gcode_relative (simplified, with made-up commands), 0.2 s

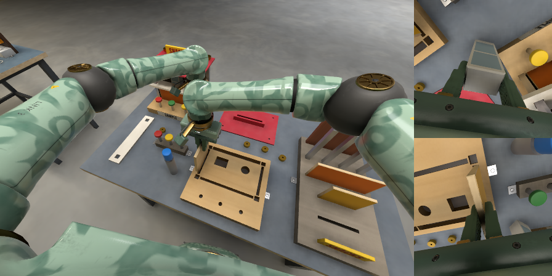R 439 90 133, 0 0 -100, 17 98 0, 8. L 609 144 129, 0 0 -100, 82 57 0, 48. Base. Camera 147 15 584, 59 12 -80, 19 -98 0

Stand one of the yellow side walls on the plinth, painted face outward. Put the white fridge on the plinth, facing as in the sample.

T1 G91 G1 X-1.0 Y-2.0 Z-5.9 A0.0 B0.0 C0.0 S0.0
T2 G91 G1 X0.0 Y0.0 Z0.0 A0.0 B0.0 C0.0 S37.5
